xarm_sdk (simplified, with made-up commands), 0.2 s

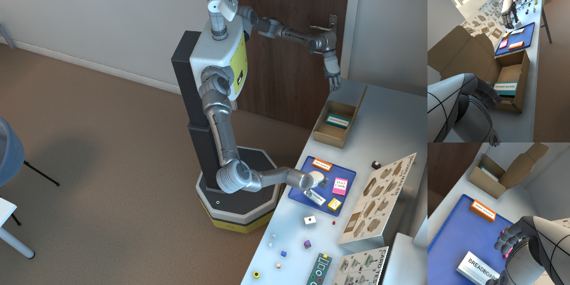R 521 -322 859, 9 -6 -99, 50 87 -1, 53, tips 13 17 134, 25 85 135, 7 86 135, -11 86 131. L 498 297 917, 0 0 -100, -49 87 0, 75, tips 11 -5 134, 25 -96 136, 7 -97 135, -11 -97 131. Base. Camera 621 -1324 2587, -29 54 -79, 94 29 -15
right.set_servo_cartesian([520.9, -322.0, 858.5, -179.5, 6.0, 150.2])
right.set_gripper_position(431)
right.move_thumb(13.0, 16.6, 133.9)
right.move_index(24.9, 85.2, 135.5)
right.move_middle(6.6, 85.5, 135.4)
right.move_ring(-11.3, 85.7, 131.5)
left.set_servo_cartesian([498.1, 297.2, 916.7, 179.9, 0.0, -150.4])
left.set_gripper_position(616)
left.move_thumb(11.1, -5.2, 134.2)
left.move_index(25.3, -96.4, 135.6)
left.move_middle(6.8, -96.9, 135.4)
left.move_ring(-11.5, -97.0, 131.0)
base.move(0.0, 0.0, 0.0)

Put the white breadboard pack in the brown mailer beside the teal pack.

right.set_servo_cartesian([521.1, -322.8, 829.8, -179.5, 6.0, 150.2])
right.set_gripper_position(428)
right.move_thumb(12.9, 16.9, 133.9)
right.move_index(25.2, 85.5, 135.7)
right.move_middle(6.6, 85.5, 134.7)
right.move_ring(-11.3, 85.6, 131.5)
left.set_servo_cartesian([498.2, 297.2, 916.7, 179.9, 0.0, -150.4])
left.set_gripper_position(618)
left.move_thumb(11.3, -5.8, 134.2)
left.move_index(25.3, -96.1, 135.6)
left.move_middle(6.8, -96.5, 135.4)
left.move_ring(-11.5, -96.9, 131.0)
base.move(0.0, -0.1, 0.0)
